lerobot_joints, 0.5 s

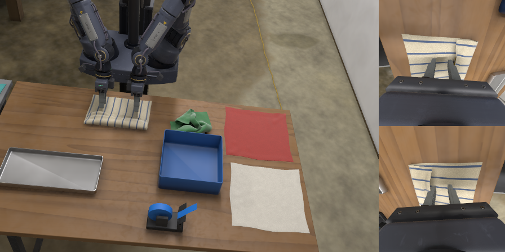R joints -29 33 -3 125 -62 27 -10, 402 -75 35, 31 0 -95, -95 0 -31, 29. L joints -29 34 -2 124 -63 28 -8, 401 68 34, 31 0 -95, 95 0 31, 29. Torso joints 415. Base. Camera 1624 181 1248, -68 7 -73, -3 99 12
{"right_j1.pos": -29.0, "right_j2.pos": 33.0, "right_j3.pos": -3.4, "right_j4.pos": 124.8, "right_j5.pos": -61.6, "right_j6.pos": 27.3, "right_j7.pos": -10.0, "right_grip.pos": 26, "left_j1.pos": -28.8, "left_j2.pos": 33.6, "left_j3.pos": -1.7, "left_j4.pos": 124.5, "left_j5.pos": -62.9, "left_j6.pos": 28.2, "left_j7.pos": -7.8, "left_grip.pos": 27, "t1.pos": 415.4, "forward.pos": 0.0, "left.pos": 0.0, "turn_left.pos": 0.0}

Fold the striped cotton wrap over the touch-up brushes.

{"right_j1.pos": -22.5, "right_j2.pos": 32.5, "right_j3.pos": 4.5, "right_j4.pos": 123.7, "right_j5.pos": -48.3, "right_j6.pos": 33.8, "right_j7.pos": -22.3, "right_grip.pos": 26, "left_j1.pos": -22.2, "left_j2.pos": 33.2, "left_j3.pos": 6.2, "left_j4.pos": 123.3, "left_j5.pos": -49.2, "left_j6.pos": 34.5, "left_j7.pos": -20.4, "left_grip.pos": 27, "t1.pos": 415.4, "forward.pos": 0.0, "left.pos": 0.1, "turn_left.pos": 0.0}
